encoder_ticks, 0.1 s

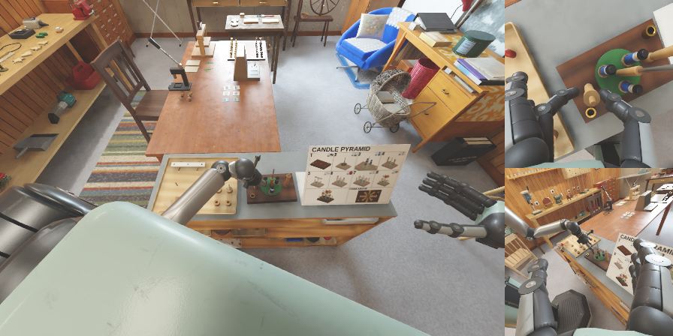R joints -29 68 32 116 -55 45 144, 426 -283 445, 25 93 -27, 94 -30 -14, 126, tips 0 -75 145, 23 74 147, 0 74 147, -23 74 147. L joints 3 17 -15 100 -43 -71 147, 522 173 91, 38 -5 -93, -9 -100 1, 28, tips 0 24 145, 23 -92 138, 0 -21 146, -23 -92 138. Torso joints 870. Base. Head 22 56. Camera 119 25 835, 52 21 -83, 38 -93 0
1723,2823,2415,3369,1427,2565,3685,126,0,-75,145,23,74,147,0,74,147,-23,74,147,2086,2236,1878,3186,1554,1237,3722,28,0,24,145,23,-92,138,0,-21,146,-23,-92,138,870,0,0,2048,2299,2683

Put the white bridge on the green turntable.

1722,2823,2415,3368,1427,2565,3685,126,0,-75,145,23,74,147,0,74,147,-23,74,147,2083,2222,1898,3195,1532,1221,3722,27,0,24,145,23,-101,130,0,-22,146,-23,-100,132,870,0,0,2048,2298,2682
